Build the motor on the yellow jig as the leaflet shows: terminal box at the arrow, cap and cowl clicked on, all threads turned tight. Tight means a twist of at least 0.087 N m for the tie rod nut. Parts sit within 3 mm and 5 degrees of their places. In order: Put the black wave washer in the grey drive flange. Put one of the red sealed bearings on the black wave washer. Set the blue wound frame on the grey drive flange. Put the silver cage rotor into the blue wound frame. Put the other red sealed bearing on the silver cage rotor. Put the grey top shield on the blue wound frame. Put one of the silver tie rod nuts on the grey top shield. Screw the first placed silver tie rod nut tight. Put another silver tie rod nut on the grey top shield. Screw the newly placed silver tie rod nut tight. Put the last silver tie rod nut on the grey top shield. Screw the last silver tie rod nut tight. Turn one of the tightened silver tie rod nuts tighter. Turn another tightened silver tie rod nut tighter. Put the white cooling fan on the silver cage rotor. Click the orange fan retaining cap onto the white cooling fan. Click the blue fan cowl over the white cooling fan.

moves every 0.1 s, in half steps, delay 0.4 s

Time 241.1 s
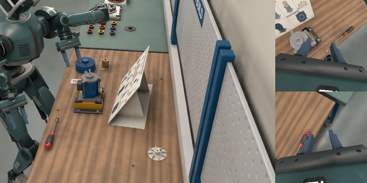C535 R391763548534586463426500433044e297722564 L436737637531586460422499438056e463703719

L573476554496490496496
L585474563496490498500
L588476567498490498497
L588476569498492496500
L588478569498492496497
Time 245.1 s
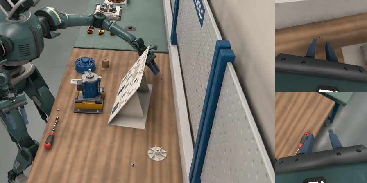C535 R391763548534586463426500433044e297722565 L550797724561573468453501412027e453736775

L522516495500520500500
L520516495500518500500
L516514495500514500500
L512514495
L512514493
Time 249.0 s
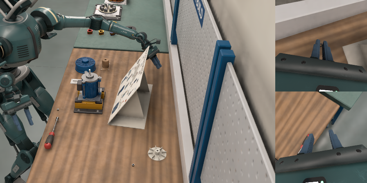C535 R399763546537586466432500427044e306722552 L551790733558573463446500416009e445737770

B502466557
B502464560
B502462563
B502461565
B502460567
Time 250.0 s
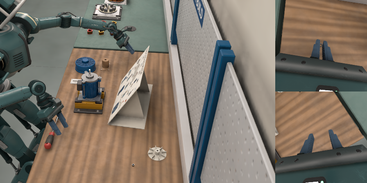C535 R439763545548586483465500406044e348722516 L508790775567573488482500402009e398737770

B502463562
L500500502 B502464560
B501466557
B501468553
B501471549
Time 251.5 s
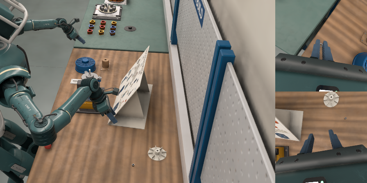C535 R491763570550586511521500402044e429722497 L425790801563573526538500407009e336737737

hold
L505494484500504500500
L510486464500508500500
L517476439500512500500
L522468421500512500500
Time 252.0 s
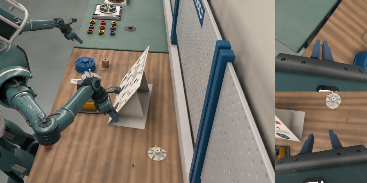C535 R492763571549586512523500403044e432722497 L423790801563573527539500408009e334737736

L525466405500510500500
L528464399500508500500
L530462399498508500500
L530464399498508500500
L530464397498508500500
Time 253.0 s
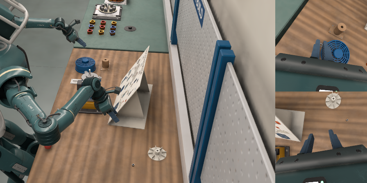C535 R492763571549586512522500403044e432722497 L434776763566573518526500403009e324731737

L530468397498506500500
L530468397498506502500
L530468397500506502500
L530468397500506500500
L530470397500506500500
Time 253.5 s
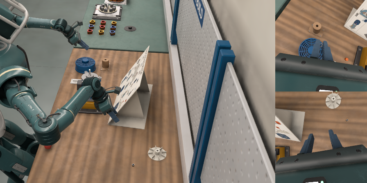C535 R492763571549586512523500403044e432722497 L442766736567573515521500402009e330729737

L530472397500508500500e571486486
L530472395500508500500e573484482
L530474397500506500500e577486476
L530476395500506500500e580484472
L530480395500506500500
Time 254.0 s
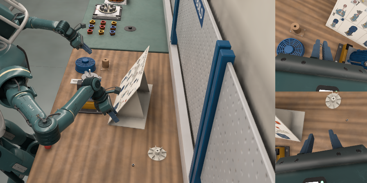C535 R492763571549586512522500403044e432722497 L449758709567573511516500401009e345727735

L530480393500508500500
L530482393498508498500
L530490393498508498500
L530500395500510500500
L525512409500512500500
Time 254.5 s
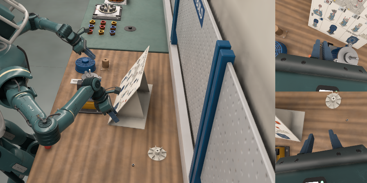C535 R492763571549586512522500403044e432723497 L458751679568573506509500400009e370722726

L520524427500510500500
L513532453500508500500
L508532472500508500500e511510489
L503518488
L500506498
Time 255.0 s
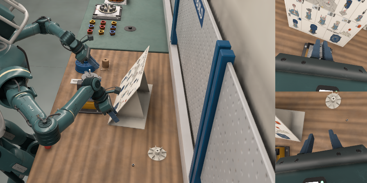C535 R492763571549586512522500403044e432723497 L465750654568573501501500400009e385722715

hold
hold
L501502510
L503504520
L505508526
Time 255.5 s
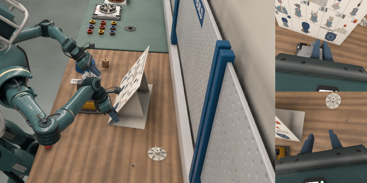C535 R492763571549586512523500403044e432722497 L467756647568573497496500400009e388724711

L505508524
L503510516
L502512506
L500508502
hold
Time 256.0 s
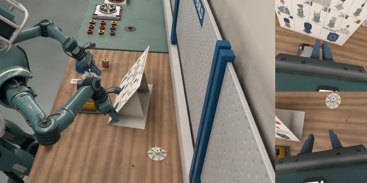C535 R492763571549586512523500403044e432722497 L467757651568573497496500400009e386725713

hold
L500500500
hold
L500504500
L500508500
L500510500
L500510500
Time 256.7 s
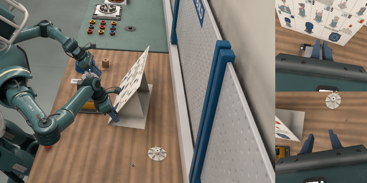C535 R492763571549586512522500403044e432722497 L467759653568573497496500400009e385726714

L500500500
hold
hold
hold
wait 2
L500500500500500500510
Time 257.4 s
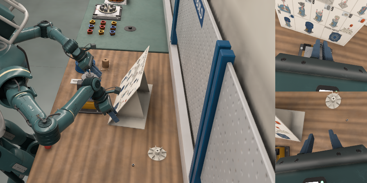C535 R492763571549586512523500403044e432722497 L468760653568573497496500400009e385727714

L500500500500500500509
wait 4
L500500500500500506500
L498502500501500512500
L498502500501500522500
L498502500500500530500
L498500500502500534500
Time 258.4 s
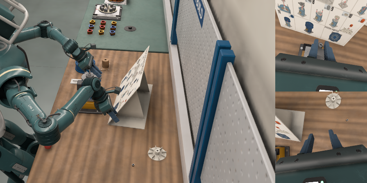C535 R492763571549586512523500403044e432722497 L468760653568573497496500400018e385727714

L498502500502500536500
L498502500502500538500
L498502500502500538500
L496502500502500536500
L496502500502500536500
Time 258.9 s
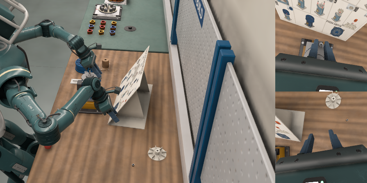C535 R492763571549586512522500403044e432722497 L467761653552586498497500400018e389723710

L498504500500500536500
L498504500500500532500
L498502500501500524500
L498500500501500516500
hold
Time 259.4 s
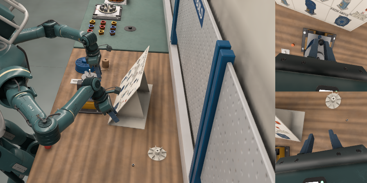C535 R492763571549586512522500403044e432722497 L466761653517599499497500400018e398719696

hold
hold
L500500500500462500500
L500500500500422500500
L500500500500404500500
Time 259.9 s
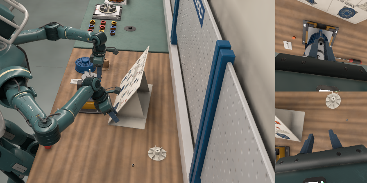C535 R492763571549586512523500403044e432722497 L466762653501600499497499400018e401718690

L500500502500404500500
L500500500500404500500
L500500500500404500500
L500500500500404500500
L500500500500404502500
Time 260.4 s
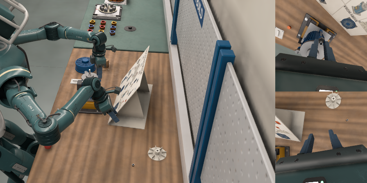C535 R492763571549586512523500403044e432722497 L466762653501600500540499408018e401718690

L500500500500404502500
L500500500500404500500
L500500500500404500500
L500500500500410500500
L500500500500442500500
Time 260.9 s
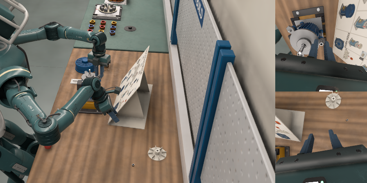C535 R492763571549586512523500403044e432722497 L466762653501600500596499472018e401718690

L500500500500478500500
hold
L500500500500500500482
hold
hold
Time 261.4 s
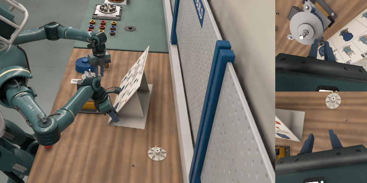C535 R492763571549586512522500403044e432722497 L466762653501600500589499546018e401718690

hold
L500500500500508500500
L500500500500544500500
L500500500500584500500
L500500500500604500500
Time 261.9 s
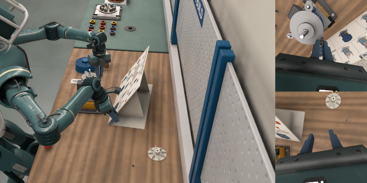C535 R492763571549586512523500403044e432722497 L466762653501600500588499548009e401718690

L500500500500608500500
L500500500500610500500
L500500500500610500500
L498500500500610500500
L498500500500610500500
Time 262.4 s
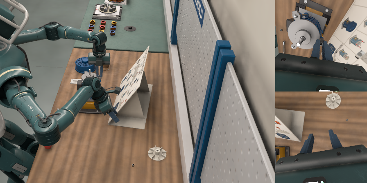C535 R492763571549586512523500403044e432722497 L466762653501600500600499499009e401717690

L498500500500610500500
L498500500500608500500
L498500500500608500500
L498500500500610500500
L498500500500610500500
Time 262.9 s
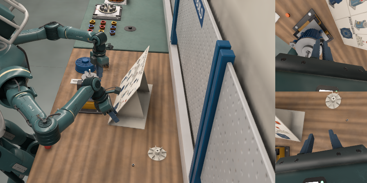C535 R492763571549586512523500403044e432722497 L466762653501600500554499416009e401717690

L498500500500610500500
L498500500500610500500
L498500500500610500500
L498500500500608500500
L500500500500608500500
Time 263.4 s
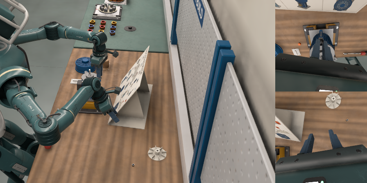C535 R492763571549586512523500403044e432722497 L466762653501600500451500413009e401717690

L500500500500610500500
L500500500500610500500
L500500500500610500500
L500500500500610500500
L500500500500610500500
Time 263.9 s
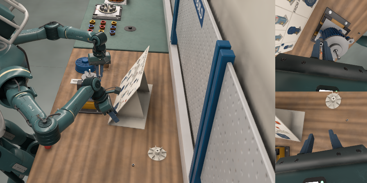C535 R492763571549586512523500403044e432722497 L466762653500600500401500484009e401717690

L500500500500608500500
L500500500500608500500
L500500500500610500500
L500500500500610500500
L500500500500602500500
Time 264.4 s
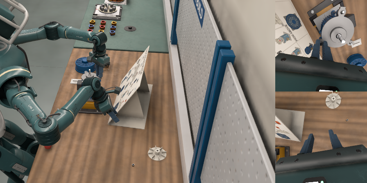C535 R492763571549586512523500403044e432722497 L466762653500600500433500574009e401717690

L500500500500566500500
hold
hold
hold
L500500500498500500510
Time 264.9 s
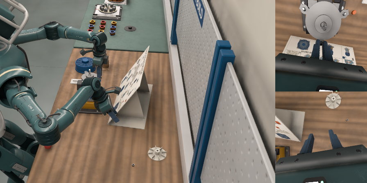C535 R492763571549586512523500403044e432722497 L466762653500600500523500597009e401717690

L500500500498500500509
L500500500500500500500
hold
L500500500500476500500
L500500500500432500500
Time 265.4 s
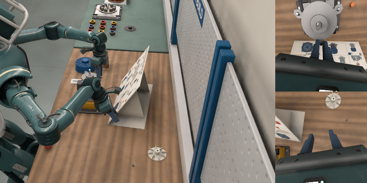C535 R492763571549586512523500403044e432722497 L466762653500600500534500594015e401717690

L500500500500402500500
L500500500500390500500
L500500500500388500500
L500500502500388500500e502506500
L500500500500390500500
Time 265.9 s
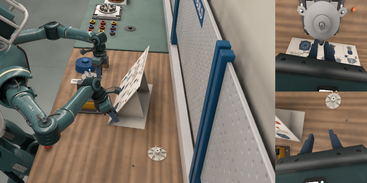C535 R492763571549586512523500403044e432722497 L466762653500600500513500599018e401717690

L500502500500390500500
L500500500500388500500
L500500500500388500500
L500500500500388500500
L500500500500390500500
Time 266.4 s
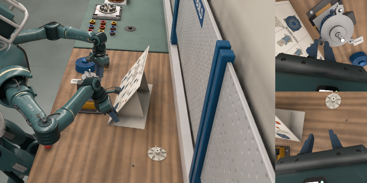C535 R492763571549586512523500403044e432722497 L466762653501600500417501556018e401717690

L500500500500390500500
L500500500500388500500
L500500500500388500500
L500500500500390500500
L500500500500390500500
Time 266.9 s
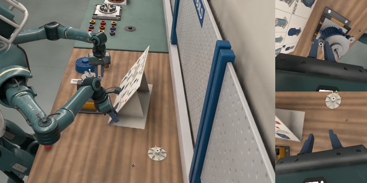C535 R492763571549586512523500403044e432722497 L466762653500600500405500470018e401717690

L500500500500388500500
L500500500500388500500
L500500500500388500500
L500500500500388500500
L500500500500390500500
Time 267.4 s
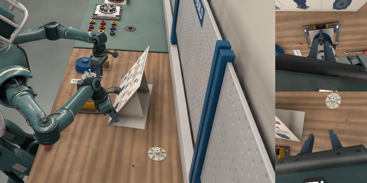C535 R492763571549586512523500403044e432722497 L466762653500600500474500403018e401717690

L500500500500390500500
L500500500500388500500
L500500500500388500500e504508496
L500500500500390502500
L500500500500414502500
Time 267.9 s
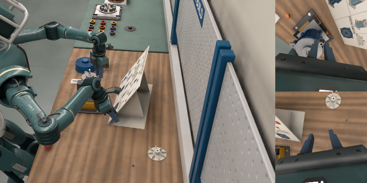C535 R492763571549586512523500403044e432722497 L466762653501600500568499427018e401717690

L500498500500456500500
hold
L500500500500498500500
L500500500500500500482
hold
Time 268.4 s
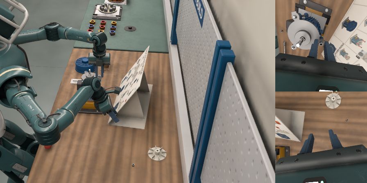C535 R492763571549586512523500403044e432722497 L466762653500600500599500512018e401718690

hold
hold
L500500500500524500500
L500500500500566500500
L500500500500598500500
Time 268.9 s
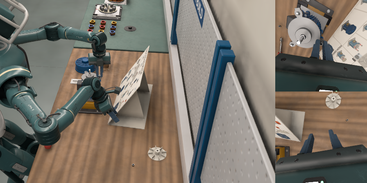C535 R492763571549586512523500403044e432722497 L466762653501600500598499518010e401718690

L500500500500610500500
L500500500500612500500
L500500500500612500500
L500500500500612500500
L500500500500610500500
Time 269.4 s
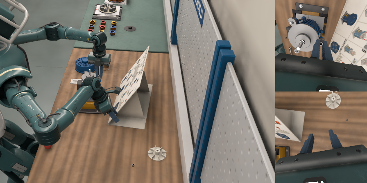C535 R492763571549586512523500403044e432722497 L466762653500600500595499468009e401718690

L500500500500610500500
L500500500500612500500
L500500500500612500500
L500500500500610500500
L500500500500610500500
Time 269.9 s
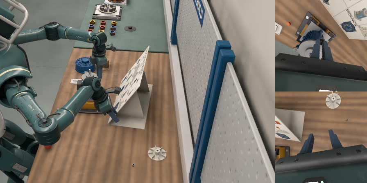C535 R492763571549586512523500403044e432722497 L466762653500600500533500406009e401718690

L500500500500612500500
L500500500500612500500
L500500500500612500500
L500500500498612500500
L500500500498610500500
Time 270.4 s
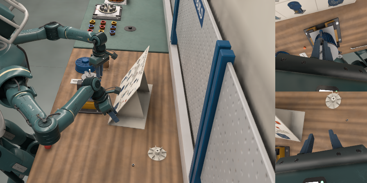C535 R492763571549586512523500403044e432722497 L466762653500600500438500421009e401717690

L500500500500610500500
L500500500500612500500
L500500500500612500500
L498500500500610500500
L498500500500610500500
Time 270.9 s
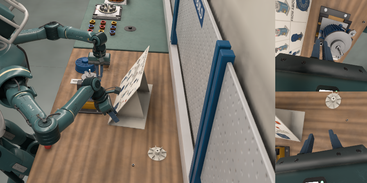C535 R492763571549586512523500403044e432722497 L466762653500600500402501520009e401717690

L498500500500612500500
L498500500500612500500
L498500500500612500500
L498500500500588500500
L498500500500544500500
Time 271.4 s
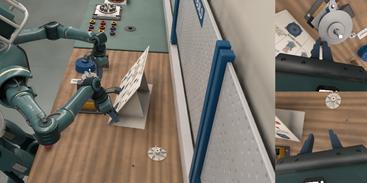C535 R492763571549586512523500403044e432722497 L466762653501600500455500589009e401717690

hold
hold
L498500500500500502510
L498500500500500500509
hold
